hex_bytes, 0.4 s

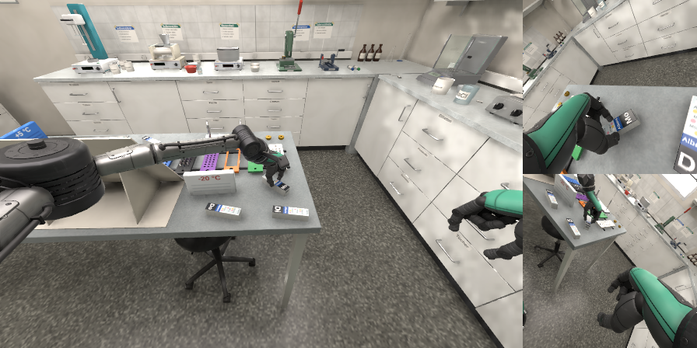R 392 321 186, -1 100 0, -38 0 93, 27, tips 15 17 124, 15 75 125, 6 43 74, -10 40 66, -21 39 59. L 45 431 462, 1 100 -1, -67 0 -74, 10, tips 15 -29 124, 16 -65 125, 6 -44 65, -10 -40 58, -21 -40 53. Base. Head 3 36. Camera 1343, 0 66 76, 100 0 0

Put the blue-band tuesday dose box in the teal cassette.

96598D87D8038048D1BA38008008008008008008008008008008008008008008007B08496187F380C837FFF8008008008008008008017F37ED7F47F77EB7FC7F57EB800800800800800
